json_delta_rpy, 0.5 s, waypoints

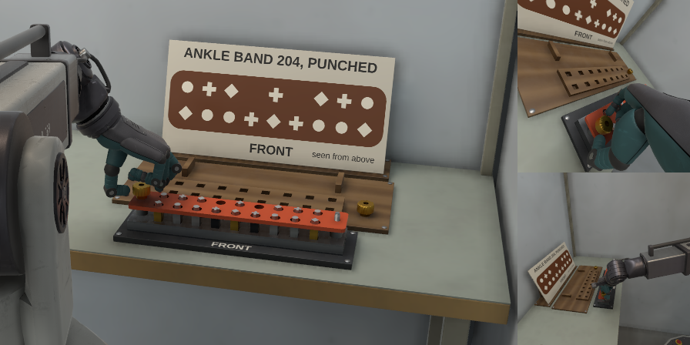R 615 286 48, -1 0 -100, 77 -64 0, 17, tips 16 22 105, 17 73 105, 7 34 79, -8 30 71, -17 31 63. Base. Camera -280 -465 604, 78 48 -41, 53 -84 3

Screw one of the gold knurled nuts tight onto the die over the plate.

{"arm": {"position": {"x": 0.6, "y": -0.1, "z": 1.1}, "rotation": {"roll": 0.1, "pitch": -0.8, "yaw": 60.6}, "thumb": {"thumb_x": 0.5, "thumb_y": 0.8, "thumb_z": 0.0}, "index": {"index_x": -0.1, "index_y": 0.1, "index_z": -0.1}, "middle": {"middle_x": -0.9, "middle_y": 1.5, "middle_z": 8.1}, "ring": {"ring_x": 0.0, "ring_y": 1.0, "ring_z": 6.0}, "little": {"little_x": -0.8, "little_y": 1.9, "little_z": 7.5}}, "base": {"forward": 0.0, "left": 0.1, "turn_left": 0.0}}
